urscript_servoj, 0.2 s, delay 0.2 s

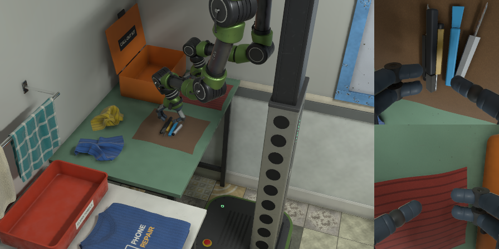R joints 9 -10 94 -4 -108 -10, 381 -270 87, 27 0 -96, 96 1 27, 33, tips 0 -26 129, 12 25 131, -12 25 130. L joints -33 10 66 16 -100 33, 409 -13 56, 19 0 -98, -98 0 -19, 32, tips 0 25 130, 12 -24 131, -12 -24 131. Torso joints 829. Base. Camera -278 1647 1401, 27 -75 -60, -94 -34 1
servoj([0.1569, -0.1711, 1.6371, -0.0694, -1.8792, -0.1698]) # right
rq_move(187) # right
set_thumb([0.000, -0.026, 0.129]) # right
set_index([0.012, 0.025, 0.131]) # right
set_middle([-0.012, 0.025, 0.130]) # right
servoj([-0.5837, 0.1691, 1.1593, 0.2730, -1.7519, 0.5742]) # left
rq_move(190) # left
set_thumb([0.000, 0.025, 0.130]) # left
set_index([0.012, -0.024, 0.131]) # left
set_middle([-0.012, -0.024, 0.131]) # left
set_torso([0.829])
set_base([0.000, 0.000, 0.0000])

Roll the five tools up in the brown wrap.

servoj([-0.4719, 0.1025, 1.2877, 0.2166, -1.8101, 0.4762]) # left
rq_move(178) # left
set_thumb([0.000, 0.029, 0.130]) # left
set_index([0.012, -0.027, 0.131]) # left
set_middle([-0.012, -0.028, 0.131]) # left
